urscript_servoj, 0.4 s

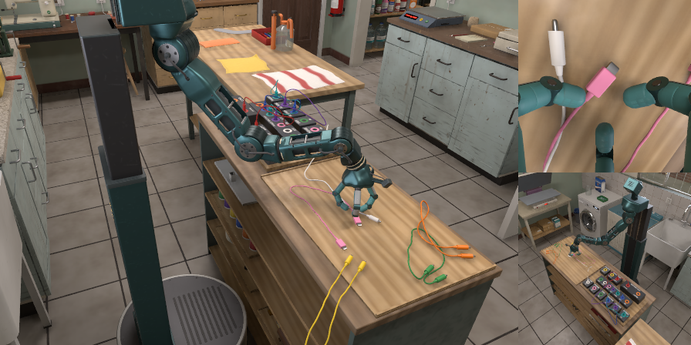R joints 37 33 74 10 -73 141, 505 -340 915, -12 -22 -97, -99 5 11, 39, tips 0 -28 137, 24 14 136, -24 14 137. Torso joints 734. Base. Camera -170 -1155 1717, 34 77 -54, 92 -39 1
servoj([0.6400, 0.5769, 1.2981, 0.1716, -1.2720, 2.4628])
rq_move(188)
set_thumb([0.000, -0.028, 0.137])
set_index([0.024, 0.014, 0.136])
set_middle([-0.024, 0.014, 0.137])
set_torso([0.734])
set_base([0.000, 0.000, 0.0000])

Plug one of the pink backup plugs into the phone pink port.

servoj([0.7603, 0.6085, 1.1969, 0.3341, -1.1901, 2.6079])
rq_move(187)
set_base([0.000, 0.000, 0.0001])
